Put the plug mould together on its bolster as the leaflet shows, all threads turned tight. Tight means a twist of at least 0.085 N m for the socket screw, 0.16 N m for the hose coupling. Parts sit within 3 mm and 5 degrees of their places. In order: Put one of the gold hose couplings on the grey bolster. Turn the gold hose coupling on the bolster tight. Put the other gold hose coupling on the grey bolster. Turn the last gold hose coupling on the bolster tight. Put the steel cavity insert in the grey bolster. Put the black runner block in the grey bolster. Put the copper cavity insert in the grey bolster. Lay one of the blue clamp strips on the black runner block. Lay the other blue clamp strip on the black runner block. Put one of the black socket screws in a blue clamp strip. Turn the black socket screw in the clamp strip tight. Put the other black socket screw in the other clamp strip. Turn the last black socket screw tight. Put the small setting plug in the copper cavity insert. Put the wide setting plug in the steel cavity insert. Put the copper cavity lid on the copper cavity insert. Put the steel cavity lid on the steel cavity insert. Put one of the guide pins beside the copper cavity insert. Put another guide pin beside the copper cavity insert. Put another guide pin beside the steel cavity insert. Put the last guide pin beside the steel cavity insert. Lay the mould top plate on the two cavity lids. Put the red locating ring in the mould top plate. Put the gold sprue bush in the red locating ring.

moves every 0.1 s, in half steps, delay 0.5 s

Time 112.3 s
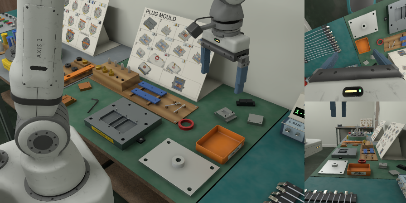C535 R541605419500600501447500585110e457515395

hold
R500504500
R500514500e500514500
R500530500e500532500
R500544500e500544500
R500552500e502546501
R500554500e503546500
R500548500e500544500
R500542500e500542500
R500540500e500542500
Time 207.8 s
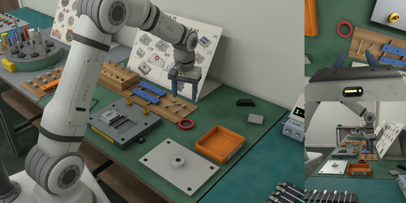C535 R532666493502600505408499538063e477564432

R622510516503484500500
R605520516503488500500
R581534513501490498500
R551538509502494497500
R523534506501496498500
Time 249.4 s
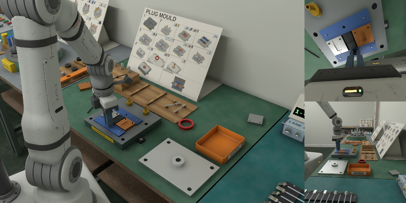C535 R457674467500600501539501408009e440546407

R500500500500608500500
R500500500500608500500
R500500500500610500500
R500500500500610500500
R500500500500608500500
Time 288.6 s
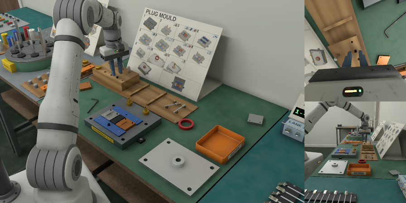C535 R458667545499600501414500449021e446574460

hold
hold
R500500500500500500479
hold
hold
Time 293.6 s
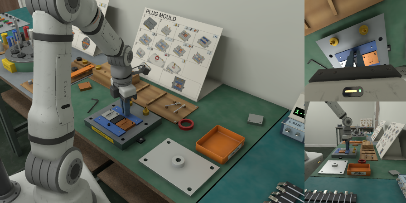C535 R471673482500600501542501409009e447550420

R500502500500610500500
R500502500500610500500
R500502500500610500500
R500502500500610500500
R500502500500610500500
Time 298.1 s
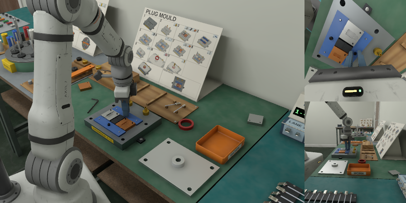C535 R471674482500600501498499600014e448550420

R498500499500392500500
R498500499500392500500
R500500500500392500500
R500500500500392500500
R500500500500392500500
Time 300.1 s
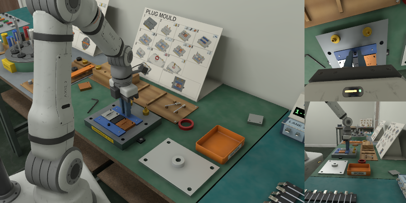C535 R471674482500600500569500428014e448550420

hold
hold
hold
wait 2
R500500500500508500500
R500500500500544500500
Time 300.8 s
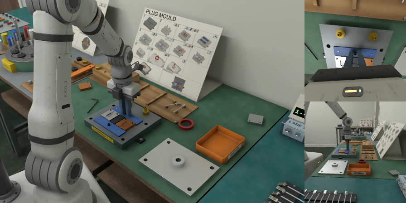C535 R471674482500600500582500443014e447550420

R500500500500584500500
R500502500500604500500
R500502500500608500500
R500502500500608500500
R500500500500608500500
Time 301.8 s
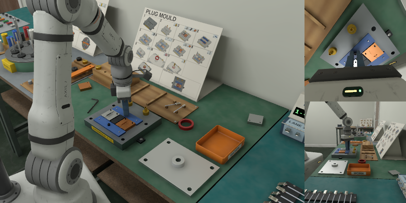C535 R471674482500600500499500400009e448550420

R500500500500608500500
R500500500500608500500
R500500500500608500500
R500500500500608500500
R500500500500608500500
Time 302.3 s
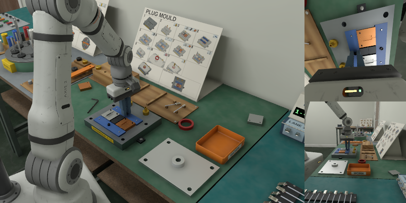C535 R471674482500600501417501445009e447550420

R500500500500608500500
R500500500500608500500
R502500501501608498500
R502500501501608498500
R502500501501608498500
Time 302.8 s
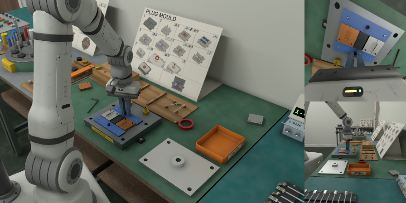C535 R471674482500600500407500537009e448550420

R502500501500610500500
R502500501500610500500
R502500501501608498500
R502500501501608498500
R502500501501608498500
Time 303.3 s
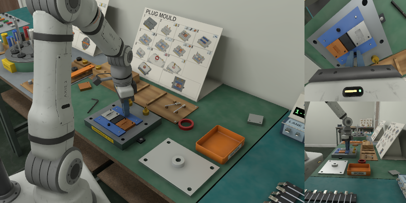C535 R471674482500600500479500598009e448550420

R500500500501608498500
R500500500501608498500
R500500500500608500500
R500500500500602500500
R500500500500566500500
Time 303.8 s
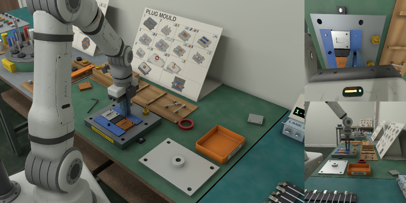C535 R471674482500600500569500572009e448550421

hold
hold
hold
R500500500500500500510
R500500500500500500506
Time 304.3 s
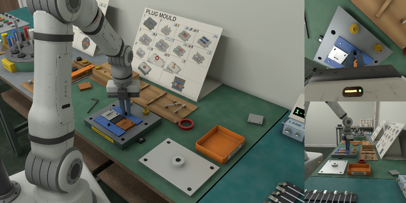C535 R471674482500600500599500488009e448550420

hold
hold
R500500500500476500500
R500500500500436500500
R500500500500404500500
R500500500500394500500
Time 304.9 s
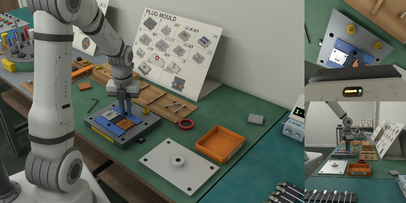C535 R471674482500600500599500484017e448550420

R500500500500392500500
R501500498500392500500
R501500498500392500500
R500500500500392500500
R500500500500392500500
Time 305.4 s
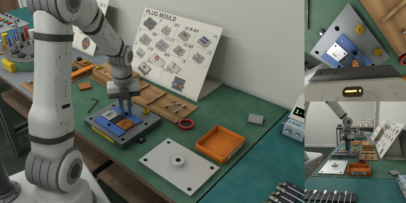C535 R471674482500600500597500523015e448550420

R500500500499390502500
R500500500499392502500
R500500500500392500500
R500500500500392500500
R500500500500392500500
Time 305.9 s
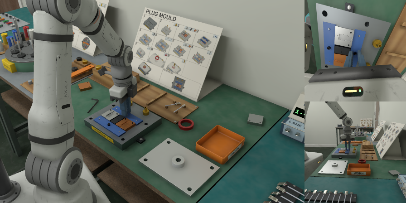C535 R471674482500600501527499596015e447550420

R500500500500392500500
R498498499500392500500
R500498500500392500500
R500500500500392500500
R500500500500392500500
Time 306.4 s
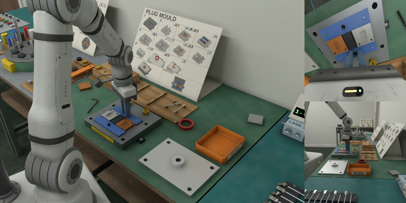C535 R471674482500600500443500582015e448550420

R500500500500392500500
R500500500500392500500
R500500500500392500500
R501500498500390500500
R501500498500390500500
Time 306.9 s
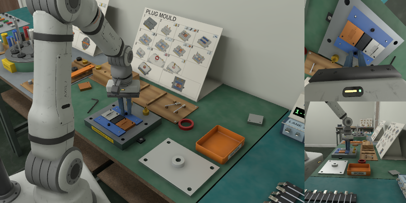C535 R471674482500600501400500490015e448550420

R500500500500392500500
R500498500500392500500
R500498500500392500500
R500500500500392500500
R500500500500392500500
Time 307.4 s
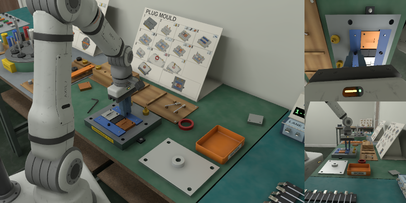C535 R471674482500600501444500417015e448550420

R500500500500392500500
R500500500500416500500
R500500500500456500500
hold
hold
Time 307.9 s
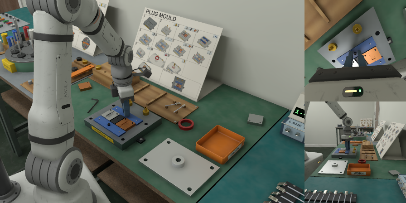C535 R471674482500600500537501407015e448550420

hold
R500500500500500500485
hold
hold
hold
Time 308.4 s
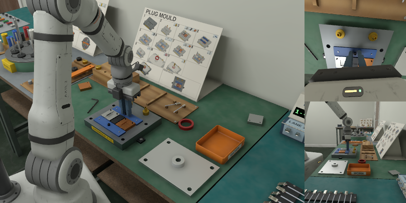C535 R471674482500600500582500443015e448550420

R500500500500524500500
R500500500500566500500
R500500500500596500500
R500500500500606500500
R500500500500608500500
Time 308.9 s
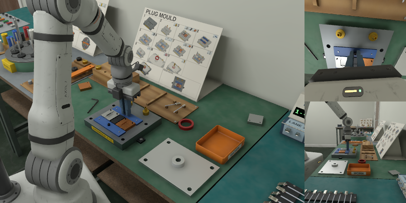C535 R471674482500600500582500443009e448550420

R500500500500608500500
R500500500500608500500
R500500500498608499500
R500500500498608499500
R500500500500608500500
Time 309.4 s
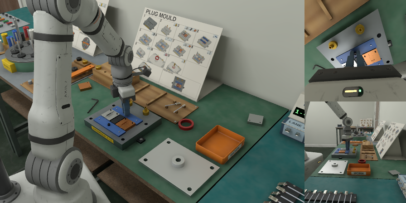C535 R471674482499600501528501404008e448550420

R500500500501608498500
R499500502501608498500
R499500502500608500500
R499500502502608501500
R499500502502608501500
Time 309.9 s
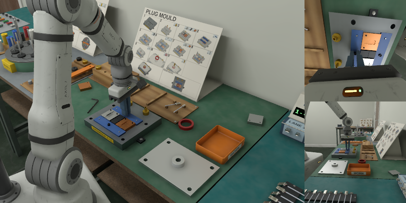C535 R471674482500600500436500423008e448550420

R499500502500608500500
R502500501500610500500
R502500501500610500500
R502500501501608498500
R502500501501608498500
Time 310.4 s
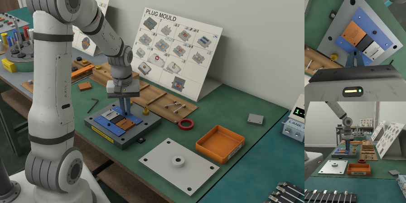C535 R471674482500600500400500509008e447550420

R502500501501608498500
R502500501500608500500
R502500501500608500500
R502500501501608498500
R502500501501608498500
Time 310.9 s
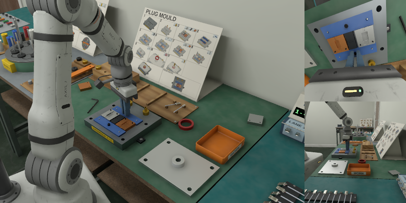C535 R471674482500600500452500588008e448550420

R502500501501608498500
R503500500501608498500
R501500498501608498500
R501500498500608500500
R501500498500608500500
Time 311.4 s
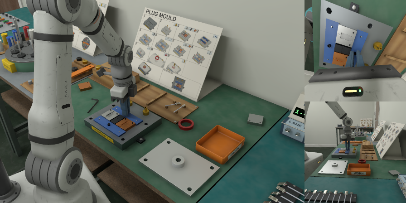C535 R471674482500600500545500589008e448550421

R501500498500586500500
R501500498500544500500
hold
hold
R500500500498500499510
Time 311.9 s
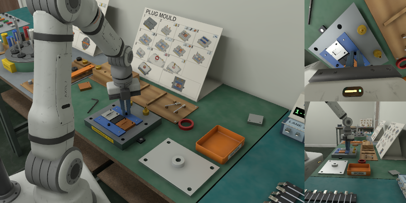C535 R471674482500600501599500513008e448550420

R501500498498500499507
hold
R500500500
R500500500500492500500
R500500500500456500500
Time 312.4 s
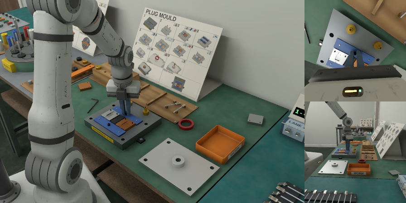C535 R471674482500600500599500483008e448550420

R498500499500418500500
R498500499500396500500
R499500494499390502500
R499500494499390502500
R500500500500392500500
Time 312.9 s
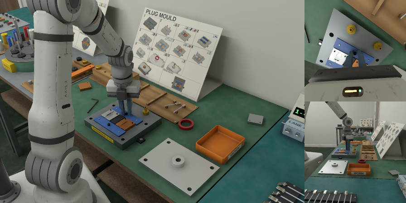C535 R472674482500600500599500488015e448550421

R500500500500392500500
R500500500498392499500
R500500500500392500500
R500500500500392500500
R501500498500392500500
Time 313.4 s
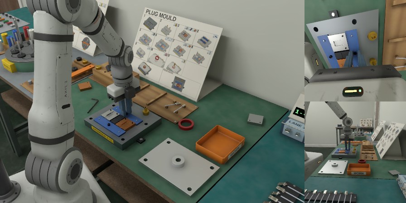C535 R471674482500600501569500572015e448550420

R500500500500392500500
R500500500500392500500
R500500500500392500500
R498500499498392499500
R498498499498392499500
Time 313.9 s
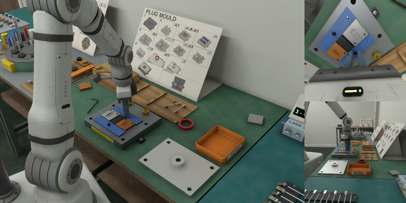C535 R471674482500600501479499598015e448550420

R500498500500392500500
R500500500499392502500
R500500500500392500500
R500500500500392500500
R500500500500392500500
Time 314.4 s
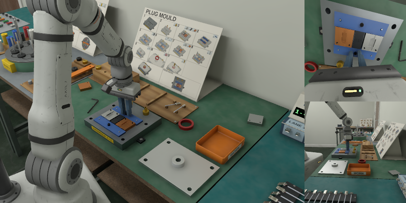C535 R471674482500600500408500538015e448550420

R500500500500392500500
R500500500500392500500
R501500498500392500500
R500500500500392500500
R500498500500392500500
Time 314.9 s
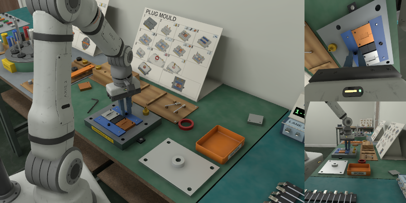C535 R471674482500600501416500445015e447550420

R500498500500392500500
R500500500500392500500
R500500500500392500500
R500500500500398500500
R500500500500434500500
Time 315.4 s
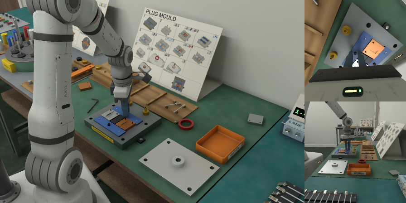C535 R471674482500600501498501400015e448550420

R500500500
hold
hold
R500500500500500500485
hold
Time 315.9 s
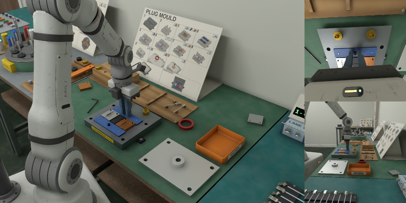C535 R471674482500600501579500439015e448550420

hold
hold
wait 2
R500498500500524500500
R500500500500564500500
R500500500500596500500
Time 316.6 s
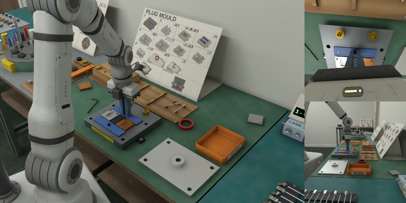C535 R471674482500600500582500442009e448550420

R500500500500606500500
R500500500500608500500
R500500500500608500500
R500500500500608500500
R500500500500608500500
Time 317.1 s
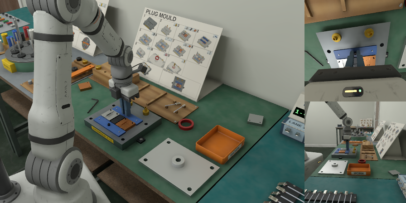C535 R471674482500600500561501421009e448550420

R500500500500608500500
R500500500500608500500
R500500500498608499500
R500500500498610499500
R500500500500610500500
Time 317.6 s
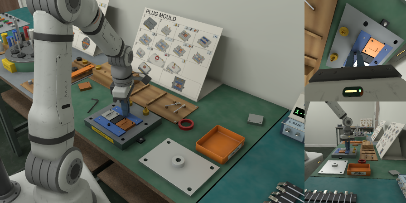C535 R471674482500600501469500405009e448550420

R500500500501608498500
R500500500501608498500
R500500500500608500500
R500500500500608500500
R500500500500608500500
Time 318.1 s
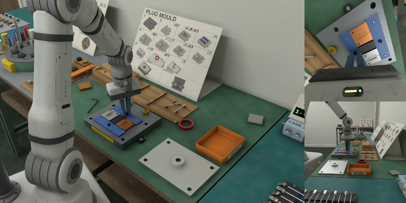C535 R471674482500600500404500472009e448550420

R502500501501608498500
R502500501501608498500
R502500501500608500500
R502500501500608500500
R502500501501608498500
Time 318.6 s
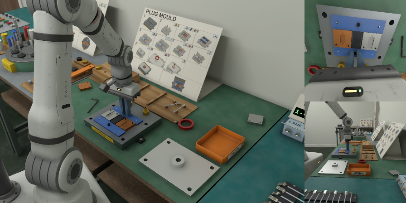C535 R471674482500600500423500564009e448550420

R502500501501608498500
R502500501501608498500
R502500501501610498500
R502500501501608498500
R500500500501608498500
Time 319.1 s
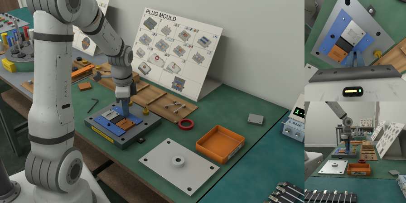C535 R471674482500600500509500600009e448550421

R500500500500608500500
R500500500500608500500
R500500500500586500500
R500500500501544498500
hold
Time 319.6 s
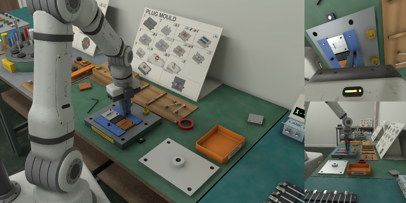C535 R471674482500600500587500549009e448550420

hold
hold
R500500500500500500510
R500500500500500500506
hold
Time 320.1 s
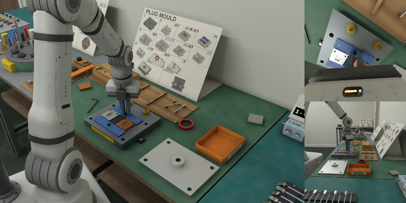C535 R471674482500600501598500483009e448550420

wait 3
R500500500500476500500
R500500500499434502500
R500500497499402502500
R499500494500390500500
R501500498500388500500
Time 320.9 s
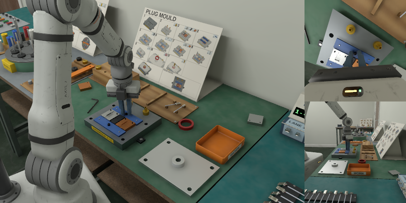C535 R471674482500600501599500483014e448550420

R499500502500390500500
R499500502500390500500
R500500500500388500500
R500500500500388500500
R500500500500390500500
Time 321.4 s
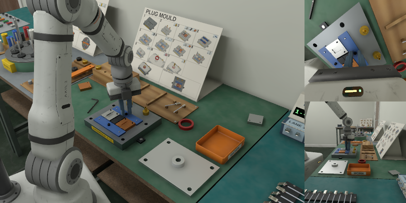C535 R471674482500600501587500550015e448550420

R501500498500390500500
R500500500500390500500
R500500500500390500500
R500498500500388500500
R500498500498388499500
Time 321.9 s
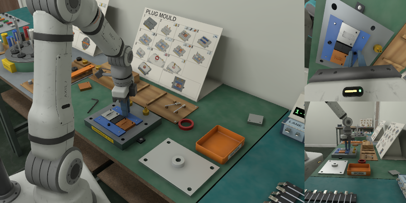C535 R471674482500600501515499599015e448550420

R500500500498390499500
R500500500500390500500
R500500500500390500500
R500500497500388500500
R500500500500388500500
